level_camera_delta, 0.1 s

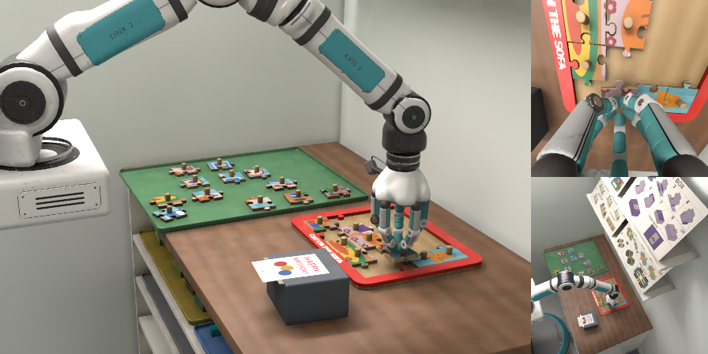R 243 607 1308, 0 100 0, 89 0 -46, 6, tips 0 -10 146, 10 -3 146, 7 9 147, -7 10 147, -11 -3 146. Base. Camera 1423, 0 34 94, 100 0 0

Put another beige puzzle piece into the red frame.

R503511497500510500501t500516490i478507484m484481483r515479482l523508483 B500500500
